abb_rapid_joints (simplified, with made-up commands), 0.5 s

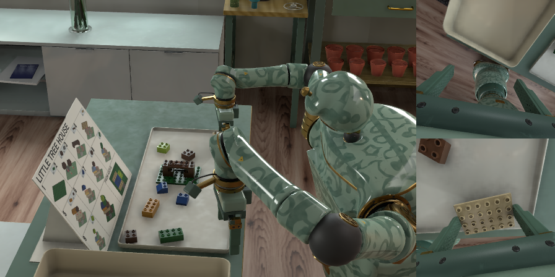R joints 113 112 -99 109 -128 108 -32, 317 -582 836, 0 0 -100, -9 -100 0, 94. L joints 143 39 -99 106 162 -119 107, 462 164 1059, 0 0 -100, 0 -100 0, 110. Torso joints 189. Base. Camera 720 1307 2002, -16 -84 -52, -98 18 1
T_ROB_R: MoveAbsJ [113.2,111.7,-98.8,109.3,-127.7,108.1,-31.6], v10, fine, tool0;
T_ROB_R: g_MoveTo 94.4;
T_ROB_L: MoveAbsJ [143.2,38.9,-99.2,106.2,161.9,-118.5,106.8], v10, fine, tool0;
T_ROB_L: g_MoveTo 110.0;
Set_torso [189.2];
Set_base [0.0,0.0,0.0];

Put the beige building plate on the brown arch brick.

T_ROB_R: MoveAbsJ [110.7,104.5,-93.3,110.5,-126.8,111.6,-45.4], v150, fine, tool0;
T_ROB_R: g_MoveTo 84.4;
T_ROB_L: MoveAbsJ [143.7,38.9,-99.2,106.1,162.4,-118.8,106.9], v10, fine, tool0;
Set_torso [186.8];
Set_base [-0.1,0.1,0.0];
